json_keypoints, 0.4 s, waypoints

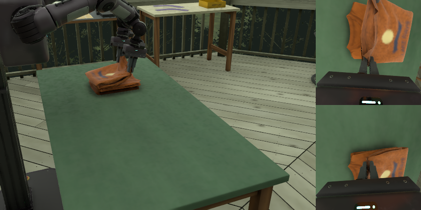R 517 -4 106, -26 -2 -96, -96 -6 26, 7. L 507 158 107, -25 -22 -94, -96 -5 26, 6. Base. Camera 53 -1504 664, 34 83 -43, 93 -38 0
{"right": {"points": [548.5, -2.0, 222.1, 530.1, -3.1, 102.7, 503.8, -4.7, 109.9]}, "left": {"points": [536.9, 184.5, 220.3, 494.8, 157.1, 110.6, 519.9, 158.5, 103.7]}, "base": [0.0, 0.0, 0.000]}

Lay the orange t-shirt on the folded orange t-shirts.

{"right": {"points": [563.9, -1.4, 203.5, 544.6, -2.6, 84.4, 520.1, -4.0, 91.1]}, "left": {"points": [551.9, 185.4, 201.8, 510.3, 158.0, 91.9, 534.3, 159.4, 85.3]}, "base": [0.0, 0.1, 0.000]}
